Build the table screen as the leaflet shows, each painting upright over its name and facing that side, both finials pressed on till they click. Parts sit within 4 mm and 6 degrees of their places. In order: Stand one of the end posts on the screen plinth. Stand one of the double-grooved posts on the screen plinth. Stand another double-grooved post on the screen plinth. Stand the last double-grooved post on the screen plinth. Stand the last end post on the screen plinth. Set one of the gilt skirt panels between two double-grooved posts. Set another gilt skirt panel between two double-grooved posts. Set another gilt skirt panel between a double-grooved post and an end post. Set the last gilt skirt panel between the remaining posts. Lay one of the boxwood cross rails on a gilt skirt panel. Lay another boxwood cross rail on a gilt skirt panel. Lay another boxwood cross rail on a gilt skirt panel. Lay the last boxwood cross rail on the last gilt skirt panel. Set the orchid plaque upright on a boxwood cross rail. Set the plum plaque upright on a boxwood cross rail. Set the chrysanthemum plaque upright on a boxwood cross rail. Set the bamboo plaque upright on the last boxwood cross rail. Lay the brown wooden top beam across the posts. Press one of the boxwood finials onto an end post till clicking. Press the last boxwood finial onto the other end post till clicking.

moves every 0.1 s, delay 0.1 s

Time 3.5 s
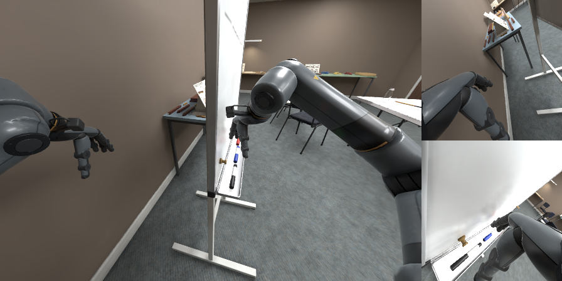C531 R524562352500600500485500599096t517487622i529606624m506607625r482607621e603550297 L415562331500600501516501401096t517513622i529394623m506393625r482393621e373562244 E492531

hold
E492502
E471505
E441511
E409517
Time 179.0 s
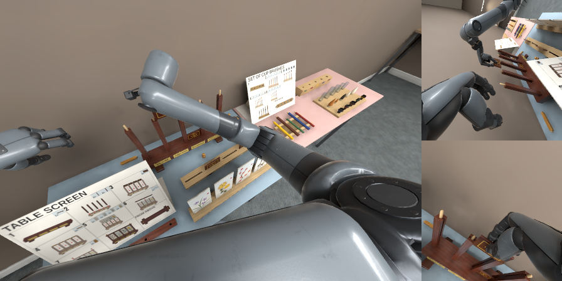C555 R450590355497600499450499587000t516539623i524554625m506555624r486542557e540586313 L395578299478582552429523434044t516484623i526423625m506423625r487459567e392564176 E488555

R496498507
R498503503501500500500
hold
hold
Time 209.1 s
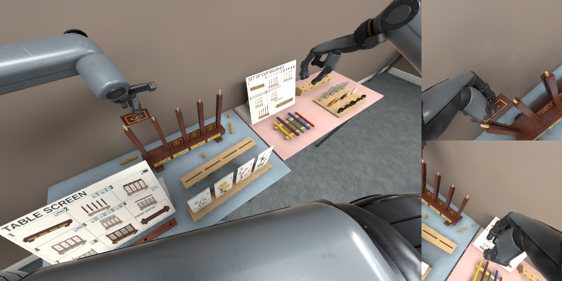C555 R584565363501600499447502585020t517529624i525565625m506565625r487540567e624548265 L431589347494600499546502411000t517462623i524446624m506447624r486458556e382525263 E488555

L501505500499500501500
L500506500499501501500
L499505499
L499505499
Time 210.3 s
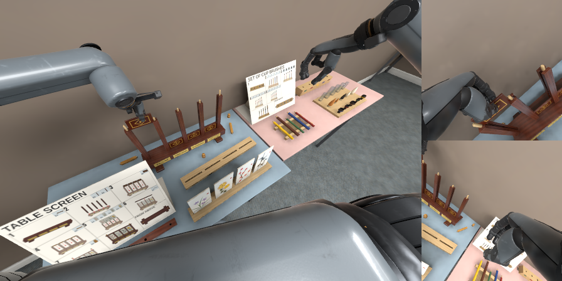C555 R584565363501600499447502585020t517529624i525565625m506565625r487540567e624548265 L431596347494600500545503411000t517462623i524446624m506447624r486458556e382528265 E488555

hold
L500500500500500499500
hold
hold
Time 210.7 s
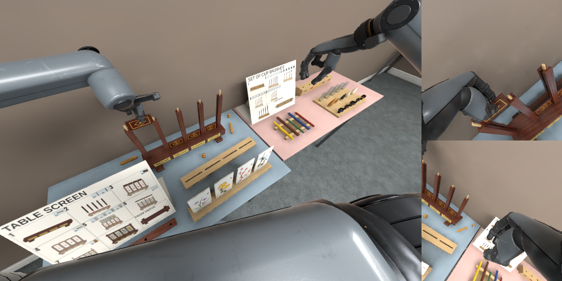C555 R584565363501600499447501585020t517529624i525565625m506565625r487540567e624548265 L431596347495600500545503411000t517462623i524446624m506447624r486458556e382528264 E488555

L500503499
L499508499501500499500
L499518499502500498500
L499528499502500498500t504470485r500499500
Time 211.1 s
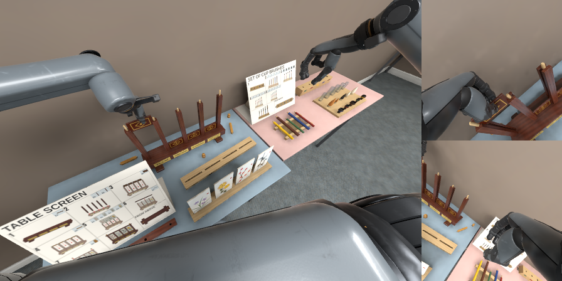C555 R584565363501600499447501585020t517529624i525565625m506565624r487540567e624548265 L431600347496600502545503411000t517462623i524446624m506447624r486458556e381530264 E488555

L500538499
L500544500
L500547500
L500548500
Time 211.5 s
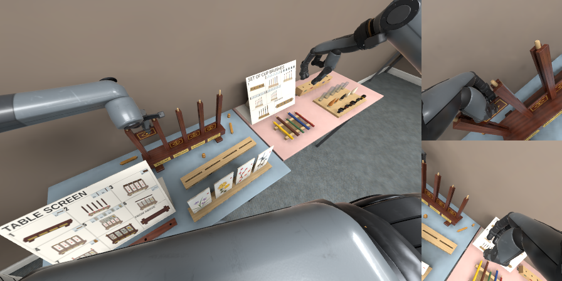C555 R584565363501600499447501585020t517529624i525565625m506565625r487540567e624548265 L431619347497600502545503411000t517462623i524446624m506447624r486457556e382538268 E488555

L500548500
L500548499
L500546499
L500542500
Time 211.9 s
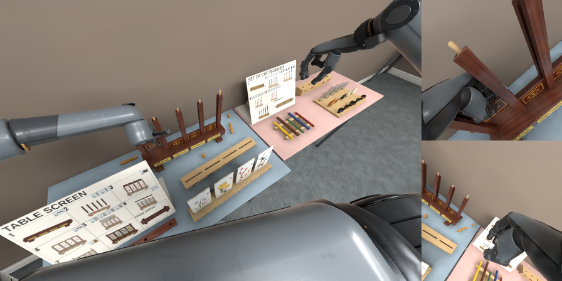C555 R584565363501600499447501585020t517529624i525565625m506565625r487540567e624548265 L431638347497600502545503411000t517462623i524446624m506447624r486457556e384546271 E488555

L500533500
L500523499t502477490i499512495m500513493
L500513499t501492498i500504499m500505498
L500505500t500501500i500499500m500499500
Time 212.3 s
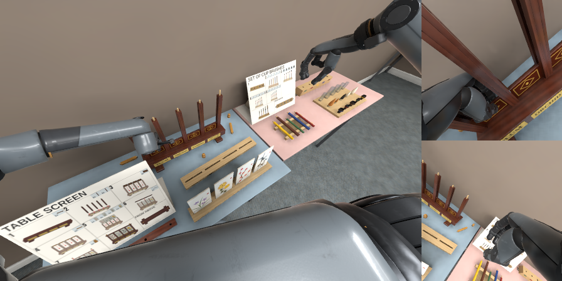C555 R584565363501600499447502585020t517529624i525565625m506565625r487540567e624548265 L430652347497600502545504411000t517462623i524446624m506447625r486457556e387555274 E488555

L500502500t500501500i500499500
Lt500501499i500498499m500498499
Lt500502500i500498500m500498500
Lt500505500i501494500m500493500r500501502
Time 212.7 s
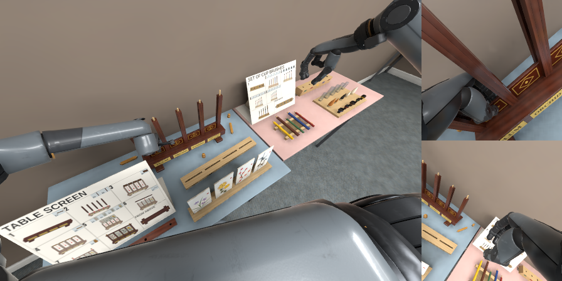C555 R584565363501600499447501585020t517529624i525565625m506565625r487540567e624548265 L430652347497600503545504411005t517465623i524443624m506445625r486457556e387555274 E488555

Lt500508500i501492500m500490500r500501505
Lt500505501m500492500r500501505
Lm500496500r500501505
L500496499i500499501r500501505
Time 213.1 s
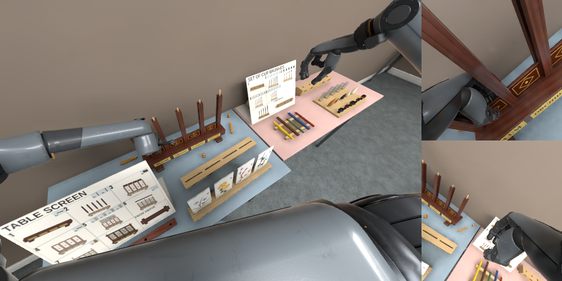C555 R584565363501600499447501585020t517529624i525565625m506565625r487540567e624548265 L430652347497600503545504411019t516471624i525436624m506435625r487458562e387555274 E488555

L500492499r500501504
L502483497r500501503
L504473493e495483496
L508465486t500505500i501495500m500495500e493476494
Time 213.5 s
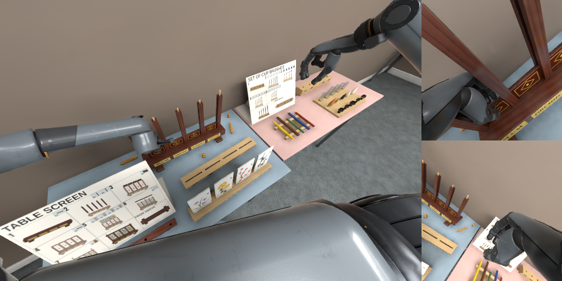C555 R584565363501600499447502585020t517529624i525565625m506565625r487540567e624548265 L431645345497600503545504411019t516471624i525435625m506435625r487460566e385551273 E488555

L512461479t500509500i501491500m500490500e491478490
L514458475499499499500e492479489
L514457474499497498500m500495500
L512457476498492496500i500498500
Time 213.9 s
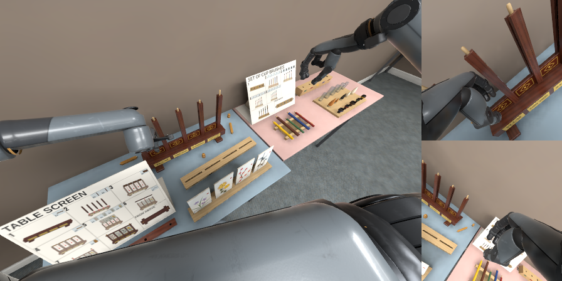C555 R584565363501600499447502585020t517529624i525565625m506565625r487540567e624548265 L437627335499600503547503412036t516479624i526427625m506426625r487460566e382541268 E488555

L507457480495487493500
L503457484494482490500
L499460487493478488500
L494468490493475488500
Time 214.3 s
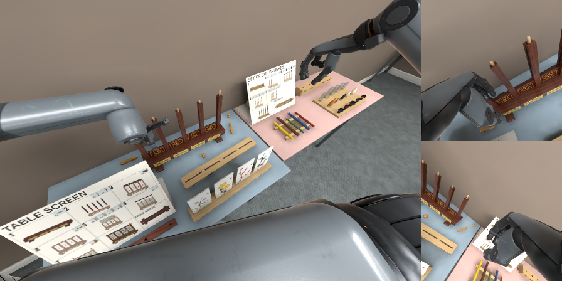C555 R584566363501600499447502585020t517529624i525565625m506565625r487540567e624548265 L439608327513599497567489427038t516480624i526426625m506426625r487460566e379533262 E488555

L490479491493474488500
L486491492493473490500
L483502494493472492500
L481508494493472492500
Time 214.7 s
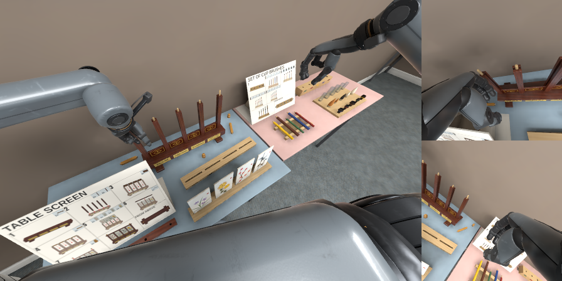C555 R584565363501600499447501585020t517529624i525565625m506565625r487540567e624548265 L434603324530595497588472462038t516480624i526426625m506426625r487460566e378532258 E488555

L480509494493473492500
L481509493493473493500
L481509493494473493500
L481509493494473494500
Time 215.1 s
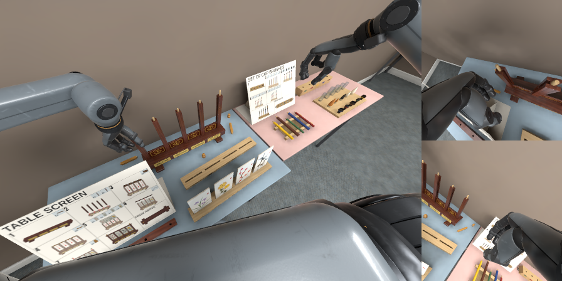C555 R584565363501600499447501585020t517529624i525565625m506565625r487540567e624548265 L427607321540592502592460498038t516480624i526426625m506426625r487460566e376534254 E488555

L481509493493472495500e497501492
L481508492493472496500e498500493
L482507491493473497500e498500493
L482507490493473499500
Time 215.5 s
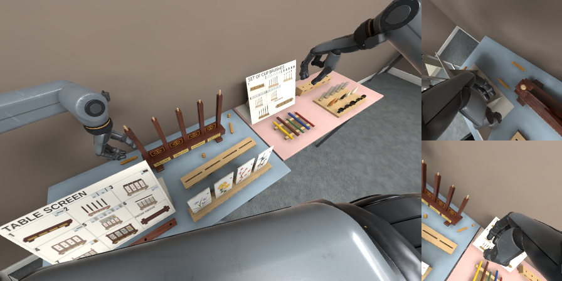C555 R584565363501600499447501585020t517529624i525565625m506565625r487540567e624548265 L418611317544589512577455545038t516480624i526426625m506426625r487460566e375534249 E488555

L482507489492472500500
L483507489492472501500
L483508490492473501500
L484513492492473502500
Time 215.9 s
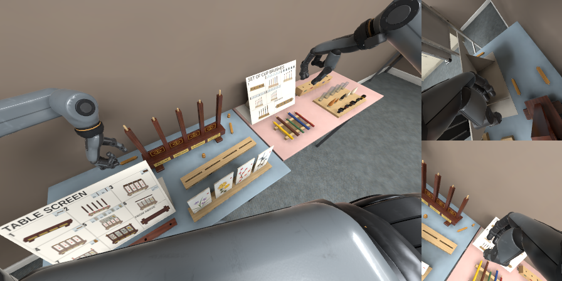C555 R584565363501600499447501585020t517529624i525565625m506565624r487540567e624548265 L410614313537591519551463578038t516480624i526426625m506426625r487460566e374536247 E488555

L486521493491473503500
L489530495491473504500
L492537498491473505500
L493542499490474506500
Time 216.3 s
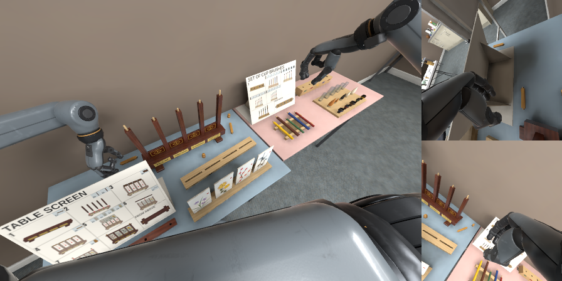C555 R584565363501600499447501585020t517529624i525565625m506565625r487540567e624548265 L405627311523596519515477596038t516480624i526426625m506426625r487460566e374542251 E488555

L493544500490474506500
L493545500491474506500
L493544500491474506500e509525516
L493542499491475506500e511525517
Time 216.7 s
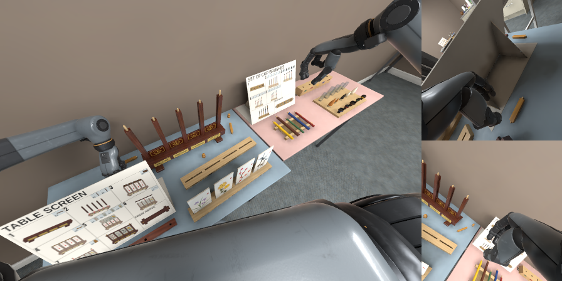C555 R584565363501600499447501585020t517529624i525565625m506565625r487540567e624548265 L401646310508599510476492597038t516480624i526426625m506426625r487460566e378554259 E488555

L493538500492477505500
L495530500494482504500
L497521500496488503500
L498511500498493502500
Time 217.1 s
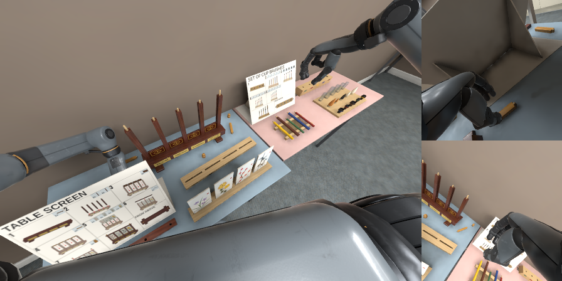C555 R584565363501600499447502585020t517529624i525565625m506565625r487540567e624548265 L399660310500600500450500587038t516480624i526426625m506426625r487460566e383564264 E488555

hold
hold
hold
hold
L500500500
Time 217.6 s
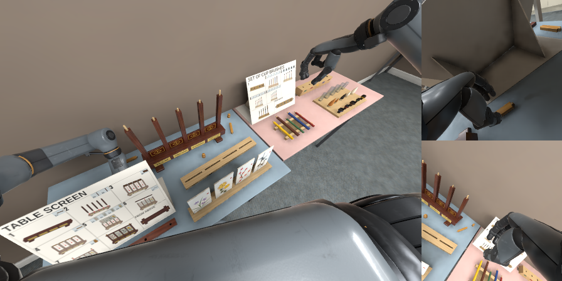C555 R584565363501600499447502585020t517529624i525565625m506565624r487540567e624548265 L398661310500600500448500585038t516480624i526426625m506426625r487460566e383564264 E488555

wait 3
L500504500
L499509500
L499515500500500501500
L500519500t500496500i500504500m500503500
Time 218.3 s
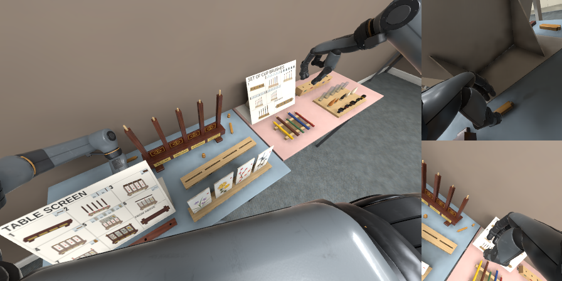C555 R584565363501600499447501585020t517529624i525565625m506565625r487540567e624548265 L398664310499600500448500585038t516480624i526426625m506426625r487460566e384567266 E488555

L500519500t500494500i499506500m500505500
L500517500t500494500i499506500m500505500
L500512500t500495500i499506500m500505500
L500507500t500495500i499506500m500505500
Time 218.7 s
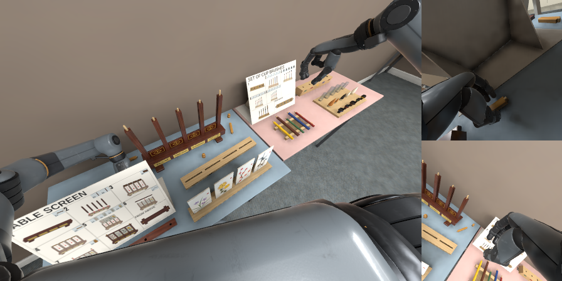C555 R584565363501600499447502585020t517529624i525565625m506565625r487540567e624548265 L398671310499600499448500585028t516475624i525431625m506430625r487460566e387571267 E488555

L500503500t500496500i499506500m500505500
Lt500495500i499507500m500505500
Lt500495500i499507500m500505500
Lt500494500i499507500m500505500
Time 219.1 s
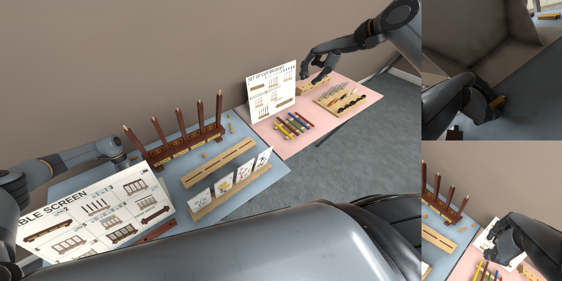C555 R584565363501600499447501585020t517529624i525565625m506565625r487540567e624548265 L398673310499600500448500585017t516471624i525438625m506436625r487460566e387572267 E488555

Lt500499500i500502499m500505500
Lt501496499i500505499m500501500
Lt502483495i499510496m500506497r500500499
Lt504471489i499516494m500511494r500500497
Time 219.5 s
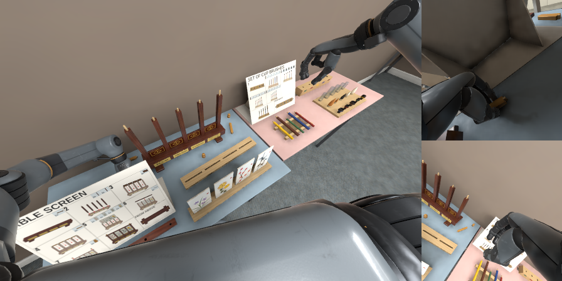C555 R584565363501600499447501585020t517529624i525565625m506565624r487540567e624548265 L398673310499600500448500585012t516469624i525441626m506440625r487460566e387572267 E488555

Lt505463483i498521491m500516491
Lm500515492r500500497
L500497500m500516492r500500497
L500492500
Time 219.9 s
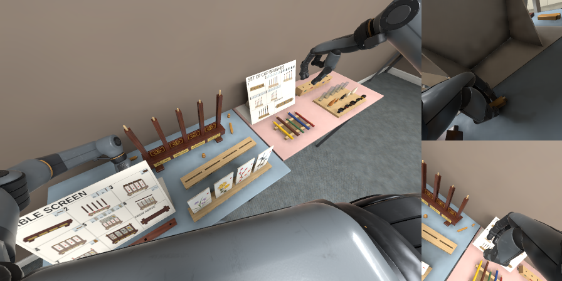C555 R584565363501600499447501585020t517529624i525565625m506565625r487540567e624548265 L398673310499600500448500586010t515467624i524442625m506440624r487460563e387572267 E488555

L500484500r500500497
L500479500
L500480500i498521491r500499497
L500485500
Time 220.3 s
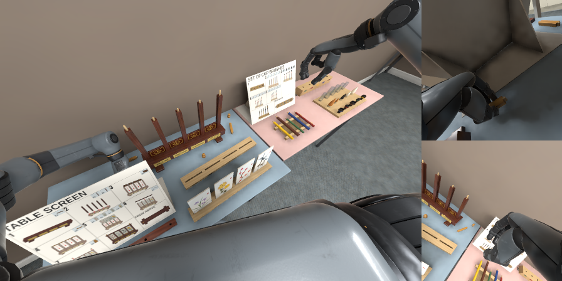C555 R584565363501600499447502585020t517529624i525565625m506565625r487540567e624548265 L398665310499600500448499586010t515467624i524442625m506440624r487459559e384567265 E488555

L500492500
Lr500499498
hold
hold
L501492500501504499500
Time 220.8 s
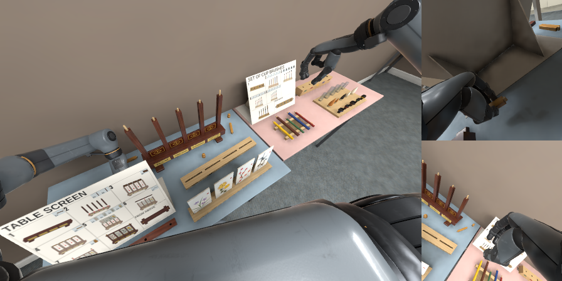C555 R584565363501600499447502585020t517529624i525565625m506565625r487540567e624548265 L398663310499600500448500585010t515467624i524442625m506440624r487458557e383565265 E488555

L502483502503508499500
L504472504505514498500
L505461505506520496500
L506453506508524495500
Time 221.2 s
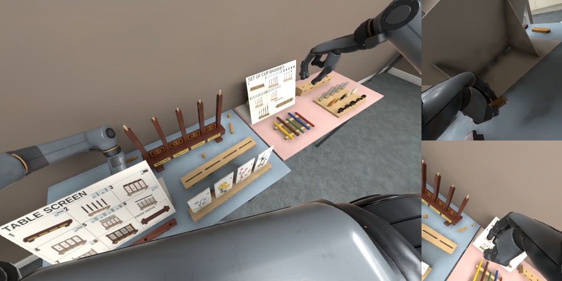C555 R584565363501600499447502585020t517529624i525565625m506565625r487540567e624548265 L399654311502600505463496593010t515467624i524442625m506440624r487458556e380557262 E488555

L506449506509527495500
L506447507509528495500
L506447507508527495500
L506448507508527496500
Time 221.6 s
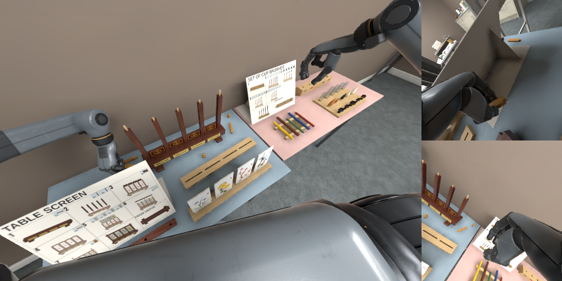C555 R584565363501600499447502585020t517529624i525565625m506565625r487540567e624548265 L402630315514598517503483598010t515467624i524442625m506440624r487458556e376544257 E488555

L506448508508527496500t507465484r500499500
L506448508508527495500e498476488
L507449508508527495500e499477488
L510454511508526495500e501482494
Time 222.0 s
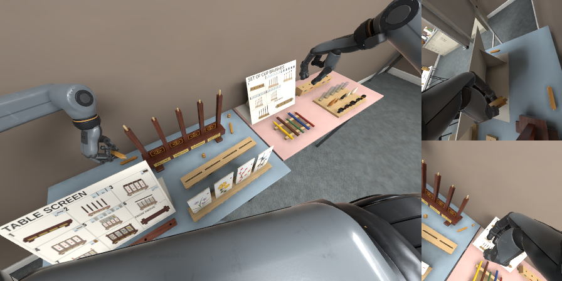C555 R584565363501600499447502585020t517529624i525565625m506565625r487540567e624548265 L405610318526594520536471589010t516467624i524442625m506440624r486457556e375536252 E488555

L516460515507525496500
L524471520506523497500
L533483525505520498500
L539491530504518499500
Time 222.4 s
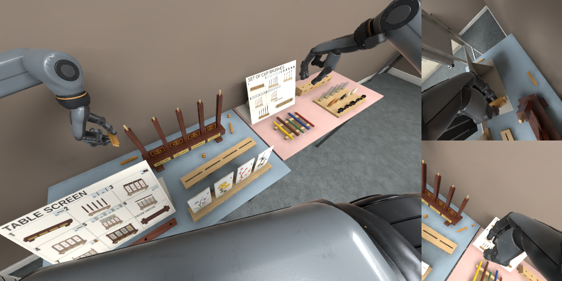C555 R584565363501600499447501585020t517529624i525565625m506565625r487540567e624548265 L415591326540590517567458562010t516467624i524442625m506441624r486457556e378530256 E488555

L543495532503517500500
L542497532503518501500
L540498530504519502500
L535499527505522503500
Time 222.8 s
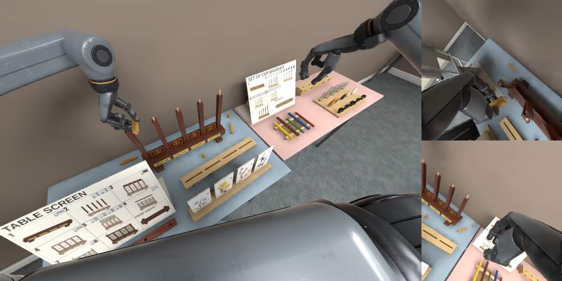C555 R584565363501600499447502585020t517529624i525565625m506565625r487540567e624548265 L433589339543590509581457539010t516467624i524442625m506441624r486457556e387532273 E488555

L530500525505525504500
L526501524506526505500
L524501523506527505500
L523501522506528505500
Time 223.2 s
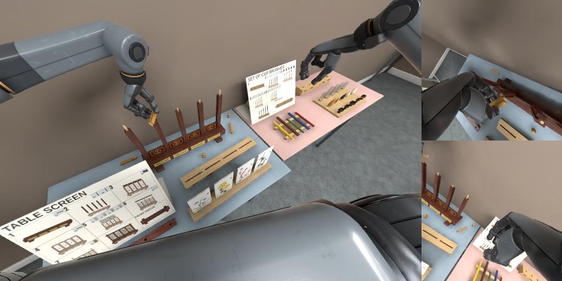C555 R584565363501600499447502585020t517529624i525565625m506565625r487540567e624548265 L446589350539592499592461502010t516467624i524442625m506441624r486457556e396532284 E488555

L524501522506528505500
L524501522506528505500
L524502522507528506500
L526502522507527507500
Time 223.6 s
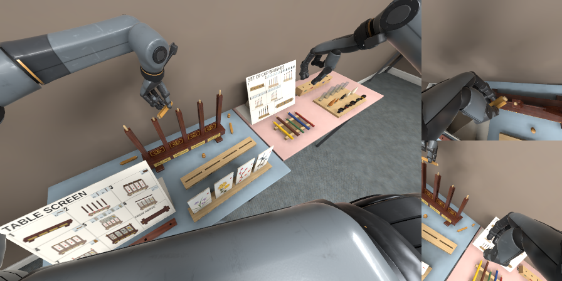C555 R584565363501600499447502585020t517529624i525565625m506565625r487540567e624548265 L456590360529595491587470460010t516467624i524442625m506441624r486457556e404531290 E488555

L528501522508526508500
L530502521509524510500
L532504519511521512500
L529507515510515511500
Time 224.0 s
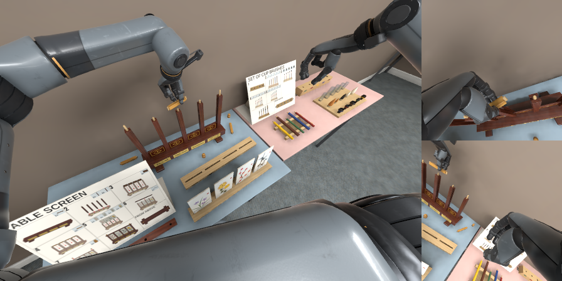C555 R584565363501600499447502585020t517529624i525565625m506565625r487540567e624548265 L469591370512599494567488427010t516467624i524442625m506441624r486457556e415530296 E488555

L522509511508511509500
L512509506506506505500
L504507503503502502500
L500504501
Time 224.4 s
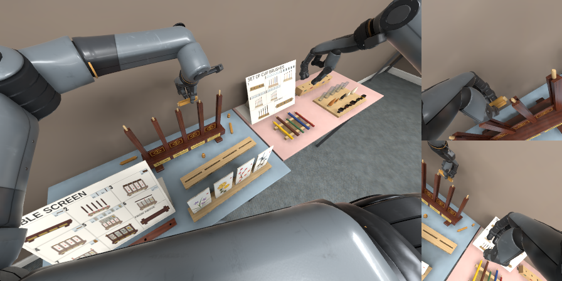C555 R584565363501600499447501585020t517529624i525565625m506565625r487540567e623548265 L476594374500600503557503418010t516467624i524442626m506441624r486457556e420530298 E488555

hold
L500500499
hold
hold
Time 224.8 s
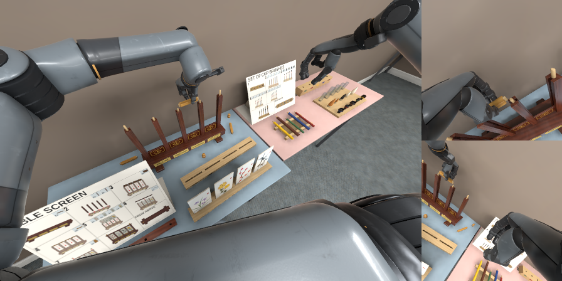C555 R584565363501600499447502585020t517529624i525565625m506565625r487540567e624548265 L477595374499600504557503418010t516467624i524442626m506441624r486457556e421530299 E488555

hold
hold
L499500500502501500500
L499500499505502501500
